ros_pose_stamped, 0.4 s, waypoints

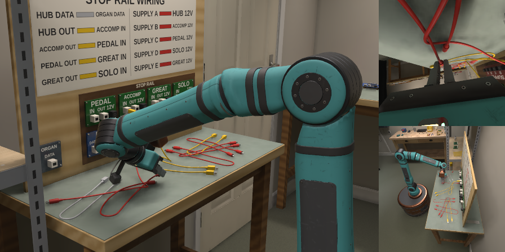R 602 -200 901, -11 -76 -64, 99 -14 0, 10. Base. Camera -80 788 1374, 49 -83 -27, -86 -51 1
pose: {position: {x: 0.6016, y: -0.2001, z: 0.9006}, orientation: {x: 0.683, y: 0.595, z: -0.321, w: 0.277}}
gripper: {position: 0.0101}
base: {forward: 0.0000, left: 0.0000, turn_left: 0.000}

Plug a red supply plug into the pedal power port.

pose: {position: {x: 0.6272, y: -0.2137, z: 0.9666}, orientation: {x: 0.511, y: 0.745, z: -0.242, w: 0.353}}
gripper: {position: 0.0000}
base: {forward: 0.0001, left: 0.0000, turn_left: 0.000}
